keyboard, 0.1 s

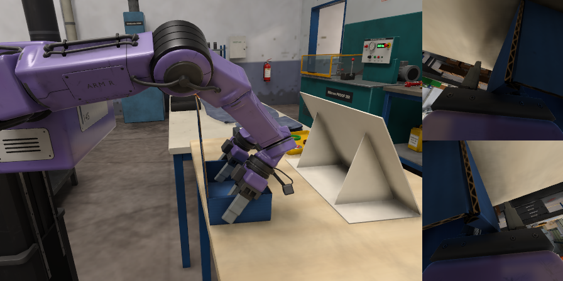R 27 378 578, -59 79 -17, 7 -16 -99, 50. L 12 382 815, -59 80 8, 9 17 -98, 50. Base. Camera 413, -1 31 95, 100 4 0

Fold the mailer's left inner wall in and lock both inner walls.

R> f2
